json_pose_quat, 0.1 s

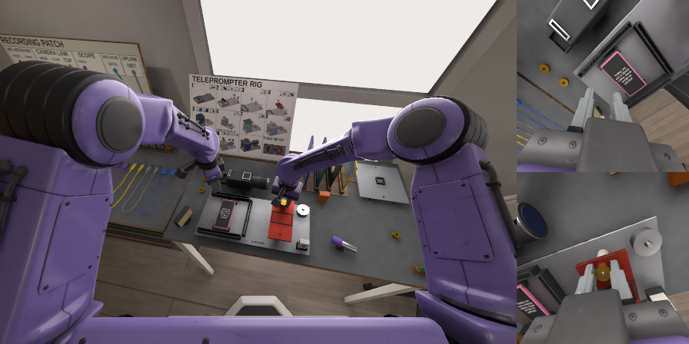R 491 -99 883, 1 0 -100, -33 -94 0, 25. L 519 158 957, -1 1 -100, -91 -43 0, 29. Base. Head 0 52. Camera 126 0 1529, 62 0 -78, 0 -100 0
{"right": {"position": [0.491, -0.099, 0.883], "rotation": [0.000, -0.985, 0.170, -0.003], "gripper": 0.025}, "left": {"position": [0.519, 0.158, 0.957], "rotation": [0.002, -0.844, 0.536, 0.004], "gripper": 0.029}, "base": [0.000, 0.000, 0.000], "head": [0.000, 0.899]}

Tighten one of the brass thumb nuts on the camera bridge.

{"right": {"position": [0.491, -0.098, 0.883], "rotation": [0.000, -0.924, 0.383, -0.003], "gripper": 0.000}}
